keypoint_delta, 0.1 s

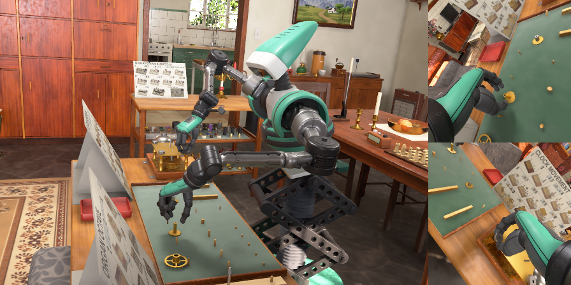R -68 483 1554, 1 100 0, -76 0 -66, 13, tips 5 32 123, 24 57 124, 8 63 125, -10 41 57, -22 42 51. L -68 532 1075, 0 100 0, 88 0 -47, 30, tips 15 -24 124, 24 -69 125, 6 -69 125, -10 -40 66, -22 -39 60. Base. Camera 595, 2 27 96, 100 -8 0

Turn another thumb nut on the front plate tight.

R500499499493501487509501511t520535483i497487495m497479489r500502499l501499500 L500500500504500498496500502t500500500i499500500m500501500r500500500l500500500 B500500500
